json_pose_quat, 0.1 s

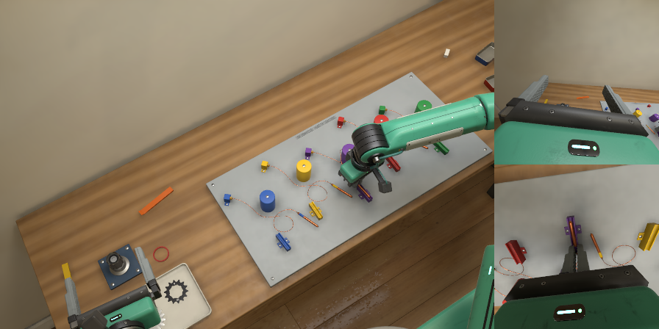R 541 -157 832, 6 0 -100, -7 100 -1, 5. L 482 456 1237, 97 -9 -24, -10 -99 -3, 110. Base. Camera 114 342 2018, 46 -21 -86, -51 -86 -7
{"right": {"position": [0.541, -0.157, 0.832], "rotation": [0.030, -0.034, 0.999, -0.002], "gripper": 0.005}, "left": {"position": [0.482, 0.456, 1.237], "rotation": [0.019, 0.786, -0.047, 0.617], "gripper": 0.110}, "base": [0.000, 0.000, 0.000]}

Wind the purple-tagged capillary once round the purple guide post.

{"right": {"rotation": [0.034, -0.034, 0.999, -0.004], "gripper": 0.015}, "left": {"rotation": [0.018, 0.785, -0.047, 0.617]}}
